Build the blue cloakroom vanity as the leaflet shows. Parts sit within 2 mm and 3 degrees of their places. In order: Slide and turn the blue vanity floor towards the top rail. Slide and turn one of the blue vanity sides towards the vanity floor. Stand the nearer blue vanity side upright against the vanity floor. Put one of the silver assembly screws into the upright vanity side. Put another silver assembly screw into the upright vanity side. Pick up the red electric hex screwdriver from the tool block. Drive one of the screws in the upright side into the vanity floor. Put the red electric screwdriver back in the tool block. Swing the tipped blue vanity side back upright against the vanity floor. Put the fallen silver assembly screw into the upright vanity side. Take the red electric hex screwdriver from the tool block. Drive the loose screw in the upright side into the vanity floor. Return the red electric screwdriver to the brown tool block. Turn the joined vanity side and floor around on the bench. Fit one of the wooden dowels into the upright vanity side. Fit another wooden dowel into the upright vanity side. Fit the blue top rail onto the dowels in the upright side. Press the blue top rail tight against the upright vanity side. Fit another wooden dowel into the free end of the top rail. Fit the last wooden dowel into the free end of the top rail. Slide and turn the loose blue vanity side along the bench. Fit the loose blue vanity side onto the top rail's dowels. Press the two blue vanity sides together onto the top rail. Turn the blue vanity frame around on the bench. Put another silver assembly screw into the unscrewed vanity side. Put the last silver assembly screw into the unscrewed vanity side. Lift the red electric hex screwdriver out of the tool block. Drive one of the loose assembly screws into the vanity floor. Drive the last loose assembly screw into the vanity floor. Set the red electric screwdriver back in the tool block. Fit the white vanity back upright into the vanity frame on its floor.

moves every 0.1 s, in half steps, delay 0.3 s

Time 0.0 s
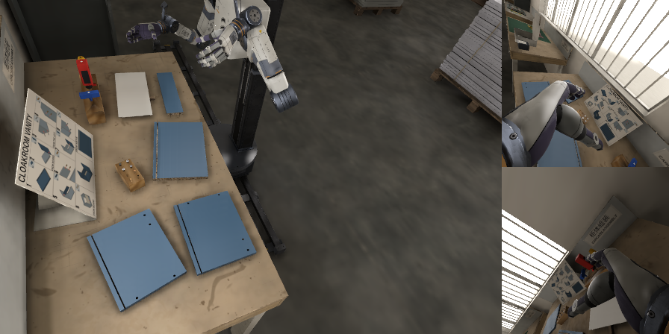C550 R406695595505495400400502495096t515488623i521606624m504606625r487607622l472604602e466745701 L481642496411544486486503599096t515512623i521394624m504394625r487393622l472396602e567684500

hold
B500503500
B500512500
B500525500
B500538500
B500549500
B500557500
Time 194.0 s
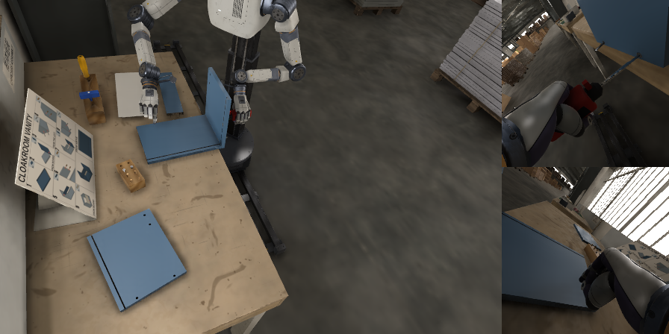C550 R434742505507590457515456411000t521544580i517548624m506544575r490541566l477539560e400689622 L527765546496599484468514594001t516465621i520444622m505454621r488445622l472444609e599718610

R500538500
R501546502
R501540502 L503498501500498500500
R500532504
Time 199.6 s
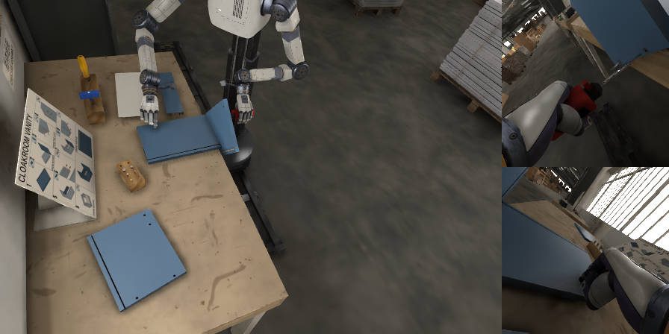C550 R434750504508588454514453413000t521544580i517547624m506544575r490541566l477539560e405694622 L530765548494599487468511594001t515464622i520443622m505454621r488445622l472442609e602717610

Ri501495497
Ri501495498
Ri501496498
hold
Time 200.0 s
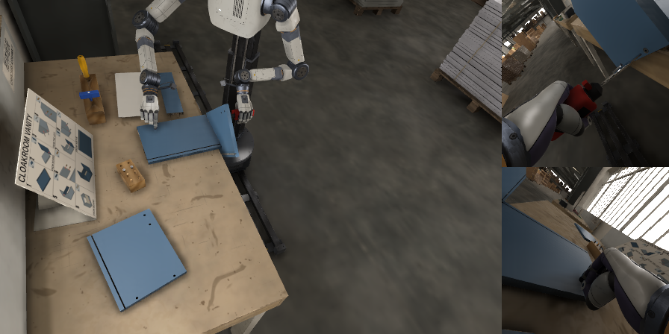C550 R434750504508588454514453413000t521544580i517548624m506544575r490541566l477539560e405694622 L530765548494599487468511594001t515464622i520443622m505454621r488445622l472442609e602717610

Ri500497498 Li500511496l500501500
Ri500497499
Ri500498499
Ri500498499
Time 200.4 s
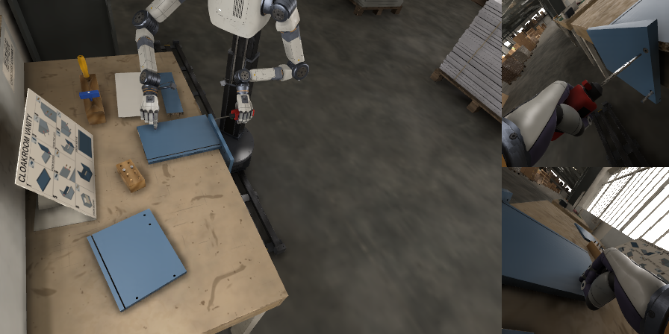C550 R434750505508588454515453413000t521544580i517548624m506544575r490541566l477539560e404694623 L530765548494599487468511594001t515464622i520443622m505454621r488445622l472442609e602717610

Ri500498499
hold
Ri500499499
Ri500499499 Ll501502500
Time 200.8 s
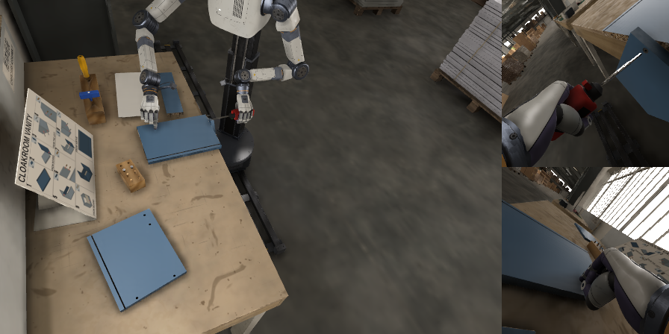C550 R434750505508588454515453413000t521544580i517549625m506544575r490541566l477539560e404694623 L530765548494599487468511594000t515464622i521443622m505454621r488445622l471442609e602717610

R496538505i500499499 L506502498
R496532505i500499499 L519502504
R497520502i500499499 L537500514
R497508502i500500499 L548498519500502500500
R496494505 L533486507496510498500
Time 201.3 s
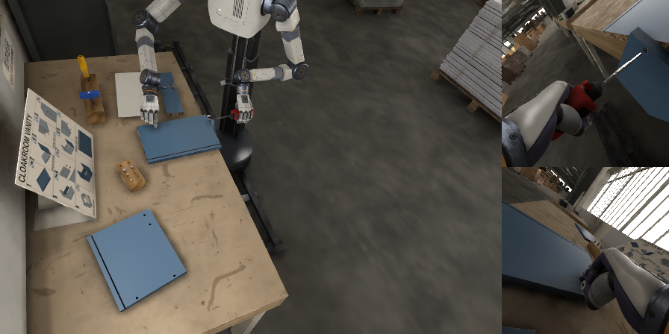C550 R434750505508588454515453413000t521544580i517550625m506544575r490541566l477539560e404694623 L531765548495599487468511594000t515464622i521443622m505454621r488445622l471442610e603716611

R497480507 L502470485492518495500e528482473
R496466512i499502500 L471456462490526492500
R495456522i500501500 L455448448486532490500
R493452538 L452444443484534486500
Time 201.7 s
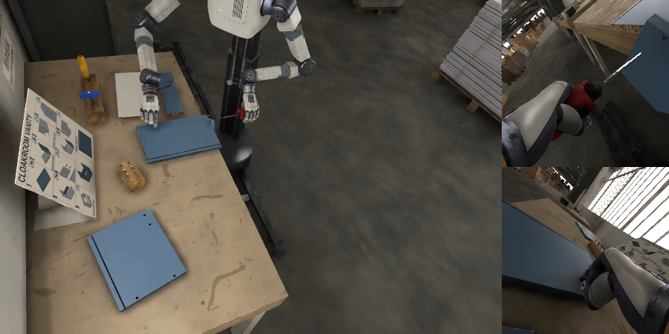C550 R434749506507590456515456411000t521544580i517547624m506544575r490541566l477539560e402693623 L539764550495599486472512595001t515464622i521443622m505454621r488445622l471442610e612711611

R492448550 L454440442481532486500t499476490i500510497l502503499
R492454550i500501500 L461440442479528482500
R493464538 L465438444477526479500e479504437
R497480521i500501500 L469440444478522476500e478504436
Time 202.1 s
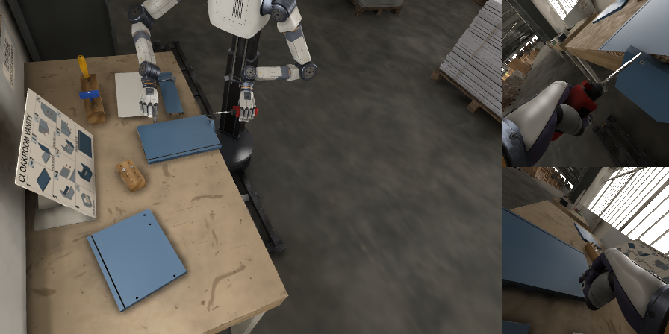C550 R433740511507590457515456411000t521544580i518546624m506544575r490541566l477539560e396689630 L530753539498597477495523597001t515464622i521443622m505454621r488445622l471442610e609712600

Ri500501500 L472440444478520473500
L477442448480516472500
Ri500501500 L480442449479514471500
L483450459481512474500
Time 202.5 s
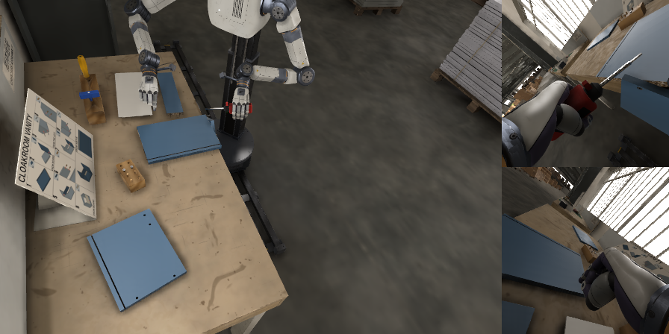C550 R431734518507590457515456411000t521543580i518545623m506544575r490541566l477539560e393687635 L523741527507592462516537592001t515464622i521443622m505454621r488445622l472443609e604713587

L488462470486508478500
Ri500501500 L494478483493504488500
hold
hold
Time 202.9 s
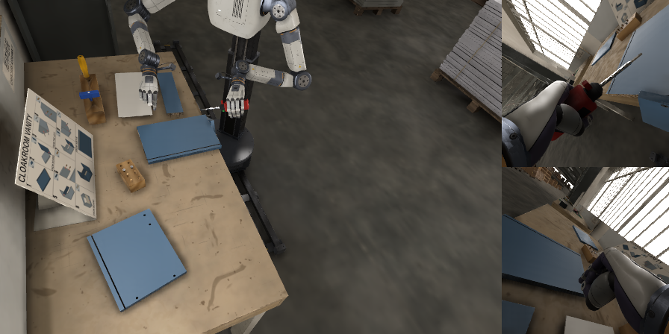C550 R431734518507590457515456411000t521543580i518545623m506544575r490541566l477539560e393687635 L520730518520583448532544584001t515464622i521443622m505454621r488445622l472443609e599713579

hold
hold
R498500501
L500498504
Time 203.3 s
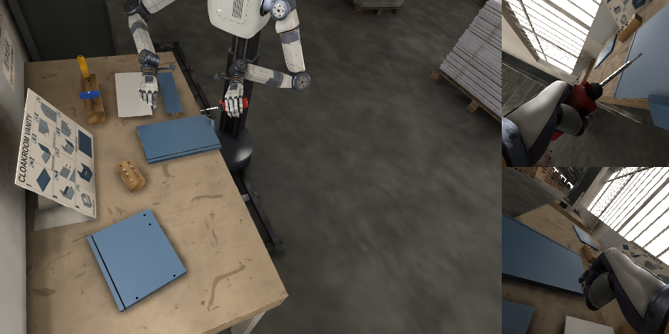C550 R432734518507590457515456411000t521543581i518544623m506544575r490541566l477539560e393687635 L520728516523581446534545582001t515464622i521443622m505454621r488445622l472443609e598713578

L502498506
L502498506
hold
hold
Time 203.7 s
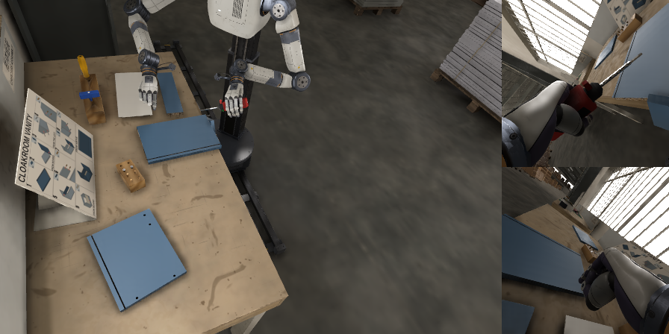C550 R431734518507590457515456411000t521543581i518544623m506544575r490541566l477539560e393687635 L520728516522581446534545582001t515464622i521443622m505454621r488445622l472443609e599713578

hold
B500500495
B499499485
B498497473
B497496460
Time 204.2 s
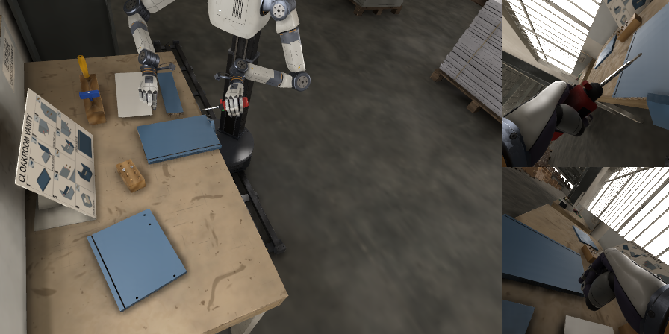C550 R431734518507590457514456411000t521543581i518544623m506544575r490541566l477539560e393687636 L519728517522581446534545582001t515464622i521443622m505454621r488445622l472443609e599713578

Lt500476490i499510496 B495495449
R499500503 B495493440
Re496494498 B495492432
B495492426
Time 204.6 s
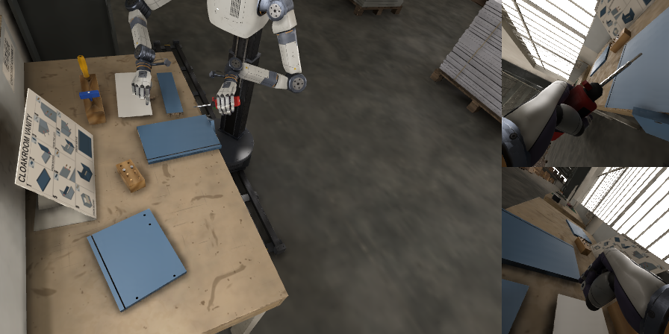C550 R417734530502590456505456410000t521543581i518544623m506544575r490541566l477539560e392687651 L505728519516581444543545578001t515464622i521443622m505454621r488445622l472443609e590713572

B495491421
B496491420
B496490421
B497490423
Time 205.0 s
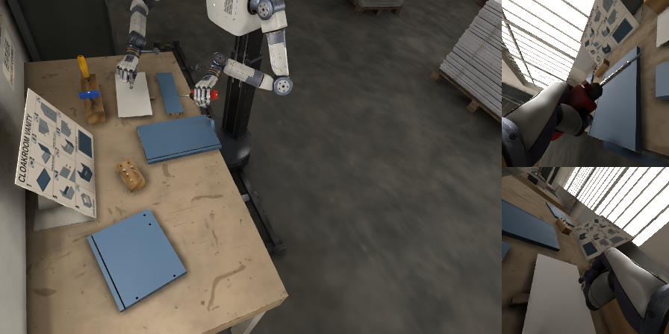C550 R393734558493590457486456411000t521543581i518544623m506544575r490541566l477539560e393686682 L476728529504581442559545567000t515464622i521444621m505454621r488445622l472443609e571714563

B498491428
B498492434
B499493443
B500494454
